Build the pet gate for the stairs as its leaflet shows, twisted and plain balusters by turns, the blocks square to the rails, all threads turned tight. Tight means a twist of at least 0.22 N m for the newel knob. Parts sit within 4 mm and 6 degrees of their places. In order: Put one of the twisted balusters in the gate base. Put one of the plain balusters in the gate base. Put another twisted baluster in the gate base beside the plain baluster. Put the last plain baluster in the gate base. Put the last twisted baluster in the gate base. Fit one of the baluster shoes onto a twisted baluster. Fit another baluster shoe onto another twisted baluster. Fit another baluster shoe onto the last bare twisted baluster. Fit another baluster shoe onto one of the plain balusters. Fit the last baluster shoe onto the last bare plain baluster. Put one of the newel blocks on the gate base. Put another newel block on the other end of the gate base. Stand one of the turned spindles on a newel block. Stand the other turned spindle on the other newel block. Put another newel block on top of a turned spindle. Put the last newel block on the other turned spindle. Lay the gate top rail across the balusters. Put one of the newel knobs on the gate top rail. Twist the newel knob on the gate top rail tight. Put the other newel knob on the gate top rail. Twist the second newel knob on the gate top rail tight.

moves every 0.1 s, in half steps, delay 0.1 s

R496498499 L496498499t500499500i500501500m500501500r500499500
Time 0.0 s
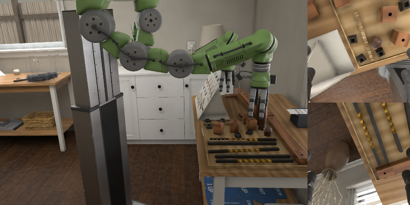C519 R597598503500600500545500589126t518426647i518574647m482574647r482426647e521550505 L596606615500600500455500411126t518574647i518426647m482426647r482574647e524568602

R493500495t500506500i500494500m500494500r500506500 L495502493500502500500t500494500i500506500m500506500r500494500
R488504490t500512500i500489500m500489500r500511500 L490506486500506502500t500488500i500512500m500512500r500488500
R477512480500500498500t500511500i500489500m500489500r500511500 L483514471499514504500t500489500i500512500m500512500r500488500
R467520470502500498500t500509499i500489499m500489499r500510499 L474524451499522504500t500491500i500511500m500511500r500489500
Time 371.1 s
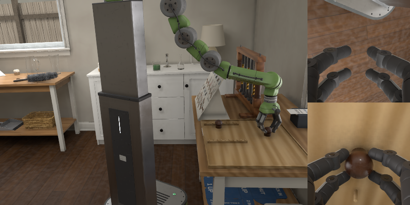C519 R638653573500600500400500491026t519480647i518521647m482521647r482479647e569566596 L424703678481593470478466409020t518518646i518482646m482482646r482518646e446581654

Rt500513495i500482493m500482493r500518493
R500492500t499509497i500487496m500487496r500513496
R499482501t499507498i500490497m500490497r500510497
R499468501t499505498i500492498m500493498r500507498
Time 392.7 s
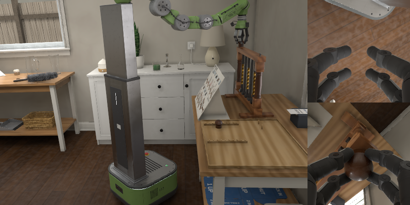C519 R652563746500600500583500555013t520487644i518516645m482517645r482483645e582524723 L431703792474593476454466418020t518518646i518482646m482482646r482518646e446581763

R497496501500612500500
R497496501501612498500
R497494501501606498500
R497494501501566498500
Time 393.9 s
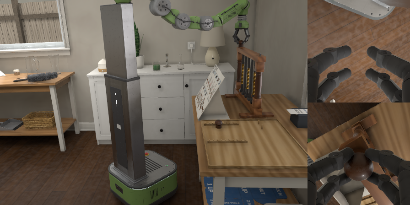C519 R652563746500600500586500448015t521485645i518516645m482518646r482482646e582526724 L431703792474593476454466418020t518518646i518482646m482482646r482518646e446581763

Rt498488502i500511502m500509501r500492501
Rt499495501i500506501r500493501
Rt499500500i500501500m500502500r500498500
R496500498500492500500m500499500r500501500
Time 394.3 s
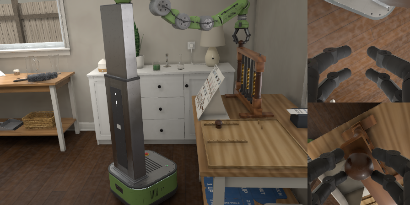C519 R652562747501600500586500449038t519472647i518527647m482526647r482473647e582526724 L431703792474593476454466418020t518518646i518482646m482482646r482518646e446581763

R496500498500454500500i500499500m500499500
R496498498500412500500
R496496500500390500500
R496498500500386500500
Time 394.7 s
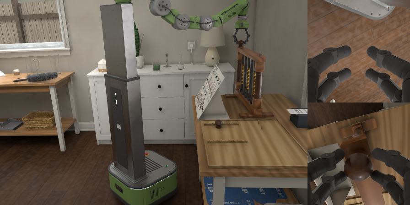C519 R652563747501600500598500479036t518474647i518526647m482526647r482474647e582525724 L431703792474593476454466418020t518518646i518482646m482482646r482518646e446581763

R496498500498386499500e494478499 Le499502502
R496498498498386499500
R496498500500386500500
R496498500500388500500
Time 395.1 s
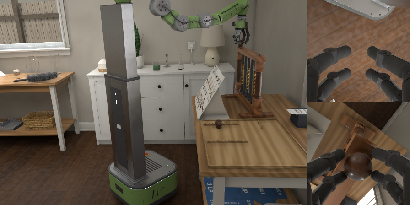C519 R652563746501600500581499559036t518474647i518526647m482526647r482474647e581521723 L431703792474593476454466418020t518518646i518482646m482482646r482518646e446581763

R496498498500388500500
R498496499500386500500
R498496499498386499500
R497496501498386499500e496472500 Le499502502
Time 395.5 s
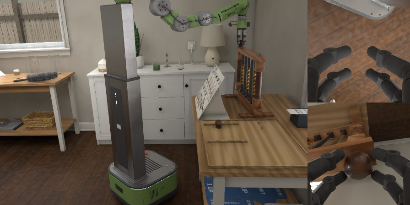C519 R652563746500600501511499599036t518474647i518526647m482526647r482474647e580518723 L431703792474593476454466418020t518518646i518482646m482482646r482518646e446581763

R496498500498388499500
R496498500500388500500e500492500
R496498500500386500500
R498498499500386500500e502504501
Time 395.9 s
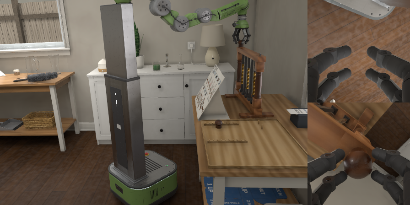C519 R652563747501600500434500575036t518474647i518526647m482526647r482474647e579514723 L431703792474593476454466418020t518518646i518482646m482482646r482518646e446581763

R498498499498386499500
R496498498498386499500e502498501
R496496500500386500500e502502501
R496498500500386500500 Le500498504
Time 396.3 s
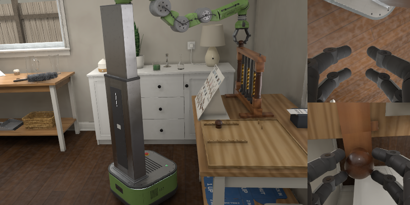C519 R652563746501600500400501501036t518474647i518526647m482526647r482474647e579513723 L431703792474593476454466418020t518518646i518482646m482482646r482518646e446581762

R497498501500388500500e502498501
R497498501498388499500e502506501
R496498498498386499500e502506501 Le501500503
R496498498500386500500e500500500
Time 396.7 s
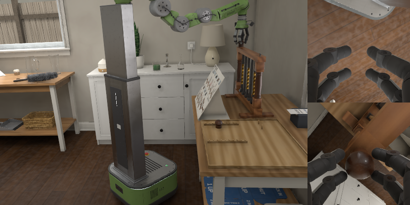C519 R652563747500600500432500427036t518474647i518526647m482526647r482474647e579514723 L431703792474593476454466418020t518518646i518482646m482482646r482518646e446582762

R496498498500386500500e502502501
R496498500500386500500
R496498500500386500500e500496500
R497498501500394500500
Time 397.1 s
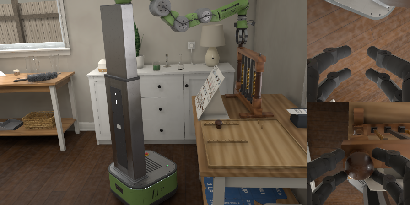C519 R652563746500600500509500400036t518474647i518526647m482526647r482474647e579513723 L431703792474593476454466418020t518518646i518482646m482482646r482518646e446581762

R498498499500432500500
hold
hold
hold
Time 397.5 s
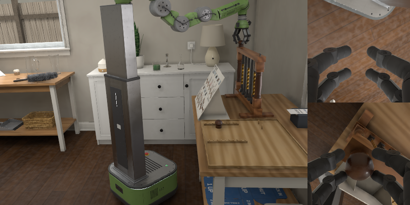C519 R652562746500600500556500417036t518474647i518526647m482526647r482474647e579512723 L431703792474593476454466418020t518518646i518482646m482482646r482518646e446581762

Rt500506500i500495500m500494500r500505500
Rt500510500m500490500
Rt500505500i500495500m500495500r500505500
R496498500t500505500i500495500m500500499r500505500
Rt500500499i500495500r500505500
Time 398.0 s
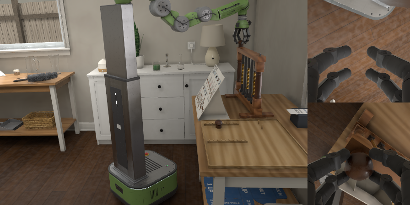C519 R652562746500600500556500417024t518481647i518521647m482521647r482479647e579512723 L431703792474593476454466418020t518518646i518482646m482482646r482518646e446581762

Rt500506498i500492497m500490497r500508497
Rt500515494i500479491m500475491r500520491
Rt500522490i500469484m500465484r500530484
R496496500500524500500r500530485
R496496500501568498500t499518491i500473486m500469485
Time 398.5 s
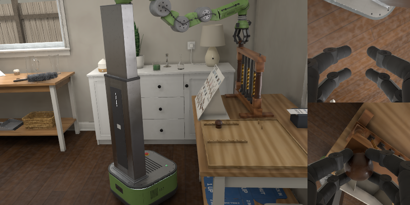C519 R652563746500600500555500416015t519486645i518516645m482519646r482482646e579512723 L431703792474593476454466418020t518518646i518482646m482482646r482518646e446581762

R496496500501600498500t499517492i500475488m500470486r500529486
R496496500500612500500i500474487m500469485r500530485
R495496502500614500500t499520490i500470484m500466482r500533482
R495496502501614498500t499522489i500467482m500463480r500536480
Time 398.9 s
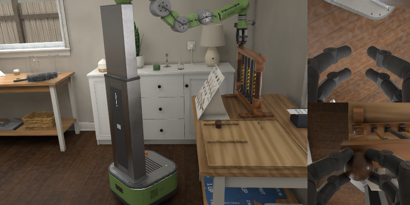C519 R652563746500600500486500401014t519486645i518516645m482519646r482482646e580516723 L431703792474593476454466418020t518518646i518482646m482482646r482518646e446581762

R495496502501614498500t499523488i500466480m500461478r500537478
R495496502500614500500t499522488i500467481m500462479r500537479
R496496503500612500500t498521489i500468482m500464481r500536481
R496496503501612498500
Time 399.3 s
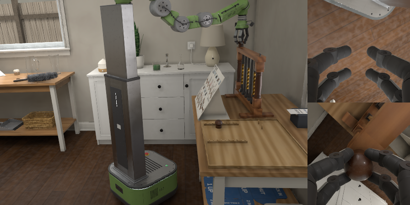C519 R652563746500600500417500444013t520486645i518516645m482518646r482482646e581520723 L431703792474593476454466418020t518518646i518482646m482482646r482518646e446581762

R496496503501614498500
R495496504500614500500
R497496505500612500500t499520490i501469483m501465482r501535481e504500505
R497496505500612500500
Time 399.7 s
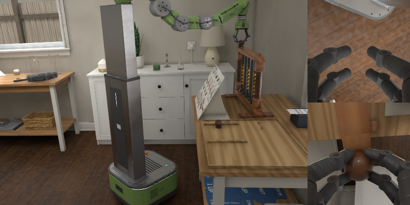C519 R652563746500600500403500524013t519486645i518516645m482518646r482482646e582524723 L431703792474593476454466418020t518518646i518482646m482482646r482518646e446581762

R498496504501614498500e501498503
R498496504501614498500
R498496504500612500500e499492502 Le501500503
R498496504500612500500
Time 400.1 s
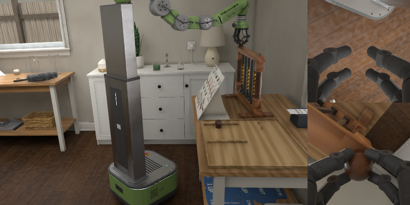C519 R651563746501600500452500588013t520486645i518516645m482518646r482482646e581525723 L430703792474593476454466418020t518518646i518482646m482482646r482518646e446581763

R499496502500614500500e504498502
R499496502501614498500t498520490i501469483m501465481r501534481e504496502
R499496502501614498500
R499496502500612500500i501470483m501465482r501534481e502496501 Le499500502
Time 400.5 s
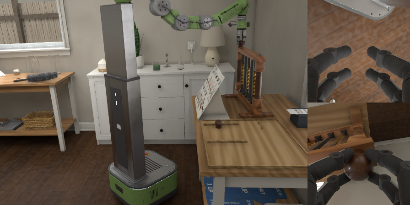C519 R651563746501600500533500594013t520486645i518515645m482518646r482482646e581524724 L430703792474593476454466418020t518518646i518482646m482482646r482518646e446581763

R499496502502612501500i501470483m501466482r501535481e504494502
R500496500501614498500i501470483m501466482r501535481e502496501
R498496499501614498500i501470484m501466482r501535481
R498496499501612498500i501470484m501465482r501535481e500498500 Le499502502
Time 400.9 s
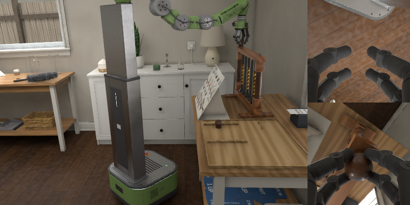C519 R652563746500600500592500539013t520486645i518515645m482518646r482482646e582524724 L431703792474593476454466418020t518518646i518482646m482482646r482518646e446581763

R498496499500614500500i501470483m501465482r501535481
R497496501500614500500i501470484m501466482r501535481
R497496501501588498500i501470484m501465482r501535481
R496496500501544498500i502470484m502465482r502535481
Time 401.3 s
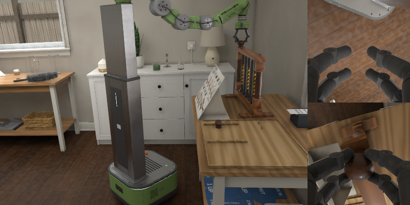C519 R652563746500600500592500460013t519486645i518515645m482518646r482482646e582525724 L431703792474593476454466418020t518518646i518482646m482482646r482518646e446581763

Rt498517492i502473486m502469485r502531484
Rt498515493i502476488m502472487r502528486
Rt498512495i502480491m502475490r502525489
Ri502480491m502474489r502526488
Ri502479491m502474489r502526488
R496496500i502479491m502474489r502526488
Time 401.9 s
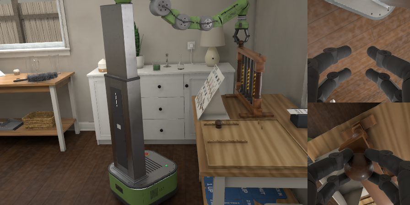C519 R652563746501600500587499450016t519485646i518517646m482520646r482481646e582526724 L431703792474593476454466418020t518518646i518482646m482482646r482518646e446581763

Ri502480491m502474489r502525489
Ri502480491m502475489r502525489
Ri502480491m502475489r502525489
Ri502480491m502475489r502525489
Rt499509496i502485493m502481492r502519492
Rt500503499i501495498m501493498r501507498
Rt500499500i500501500m500501500r500499500
Rt500499500i500501500m500501500r500499500
Rt500498500i500501500m500501500r500499500
Rt500498500i500502500m500501500r500498500
Rt499493500i500506500m500505500r500495500
Rt499491500i500507500m500506500r500494500
Rt499493501i500507500r500496500
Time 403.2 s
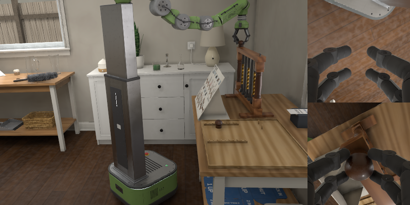C519 R652563747501600500587499451026t519479646i518522646m482524647r482476646e582526724 L431703792474593476454466418020t518518646i518482646m482482646r482518646e446581763

Ri500503501m500501500r500499500
R496498498500492500500m500499500
R496496498500454500500
R496498498500412500500
